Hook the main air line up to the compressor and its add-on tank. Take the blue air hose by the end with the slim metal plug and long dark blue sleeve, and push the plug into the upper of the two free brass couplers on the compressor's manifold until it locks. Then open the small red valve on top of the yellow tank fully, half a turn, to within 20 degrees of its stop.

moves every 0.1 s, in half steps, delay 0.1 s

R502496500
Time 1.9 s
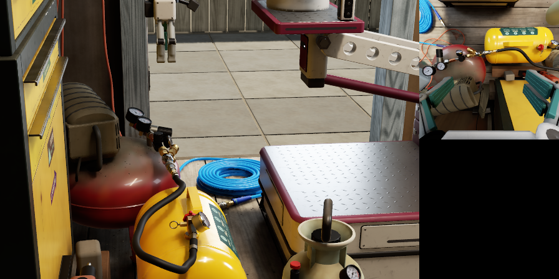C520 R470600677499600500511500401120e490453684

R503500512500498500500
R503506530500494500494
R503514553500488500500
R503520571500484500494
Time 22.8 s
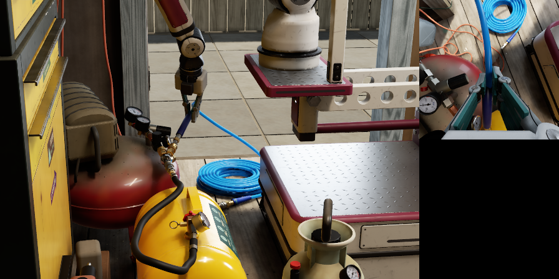C520 R486658737499594533596509475010e463523683

hold
R491494529
R489500505
hold
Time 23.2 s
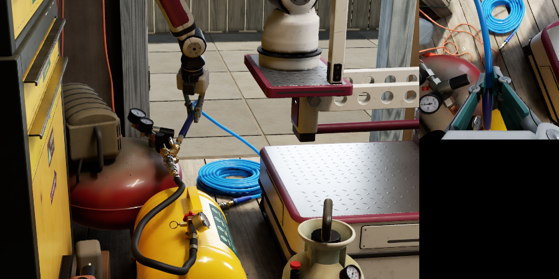C520 R487657739501594535596508475010e463523683

R487498505
R488498503
hold
R487498505
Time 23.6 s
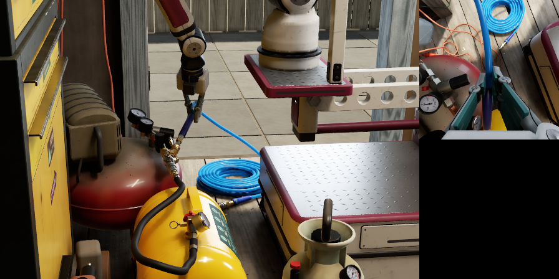C520 R487657739501594535597508475010e464523682

hold
R491498507
R495496510
R497494512
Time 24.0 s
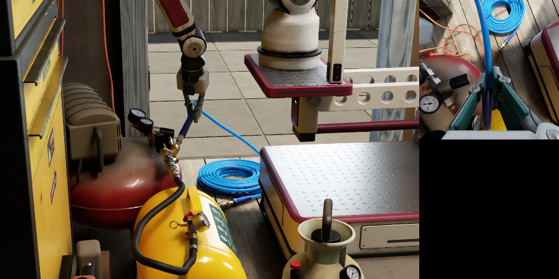C520 R487657739500594534597509475010e463523683

hold
hold
hold
R491496507502502502526
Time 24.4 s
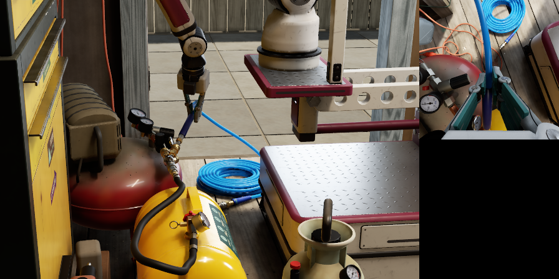C520 R487657739500594534597509475010e463523683

R487498505502502504500
hold
hold
hold
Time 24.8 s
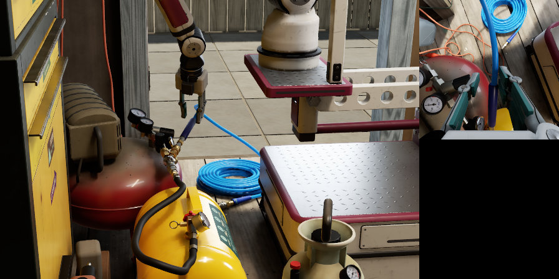C520 R486657740499594535596510475036e463523683

hold
hold
R497478492500500498500
R492460483500500496504
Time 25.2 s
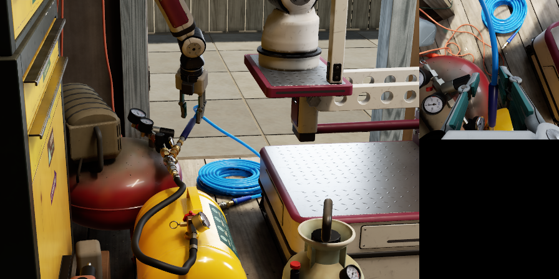C520 R486657740499594535596510475036e463523683

R487446467499498494500
R489444449497498492504
R493462425493496491500
R497486407489494493500
